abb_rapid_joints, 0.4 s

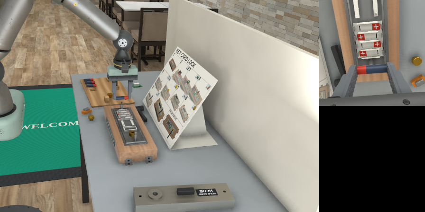R joints 12 25 -1 103 0 52 77, 528 -111 118, 0 0 -100, -100 0 0, 49. Torso joints 511. Base. Camera 286 -1308 656, 29 86 -43, 96 -29 6
MoveAbsJ [12.3,24.5,-0.6,103.2,0.4,52.4,76.9], vmax, fine, tool0;
g_MoveTo 48.7;
Set_torso [510.9];
Set_base [0.0,0.0,0.0];

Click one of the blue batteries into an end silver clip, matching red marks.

MoveAbsJ [14.6,26.5,1.3,103.3,-0.9,50.1,77.1], vmax, fine, tool0;
g_MoveTo 38.7;
